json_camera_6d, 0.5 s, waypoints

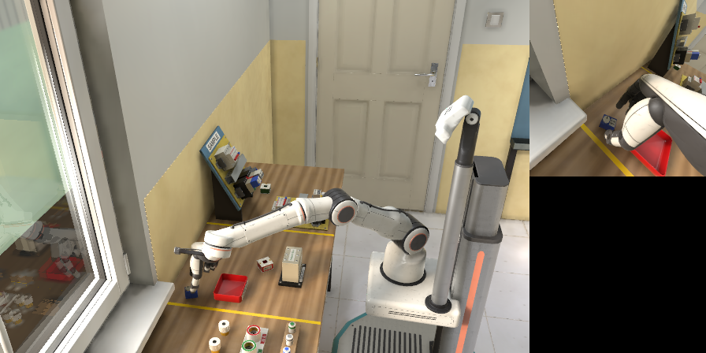R -247 355 1717, -26 86 44, -15 -49 86, 39, tips 22 24 176, 21 109 178, 9 62 105, -14 57 94, -30 55 84. Camera 1215, -3 -87 -49
{"arm": {"position": [-0.247, 0.355, 1.717], "rotation": [-0.954, -0.160, -0.253, -0.147, -0.486, 0.862], "gripper": 0.039, "thumb": [0.022, 0.024, 0.176], "index": [0.021, 0.109, 0.178], "middle": [0.009, 0.062, 0.105], "ring": [-0.014, 0.057, 0.094], "little": [-0.030, 0.055, 0.084]}}

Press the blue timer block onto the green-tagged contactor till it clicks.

{"arm": {"position": [-0.248, 0.357, 1.720], "rotation": [-0.952, -0.167, -0.255, -0.147, -0.483, 0.863], "gripper": 0.039, "thumb": [0.022, 0.024, 0.176], "index": [0.021, 0.108, 0.178], "middle": [0.009, 0.062, 0.105], "ring": [-0.014, 0.057, 0.094], "little": [-0.030, 0.055, 0.084]}}
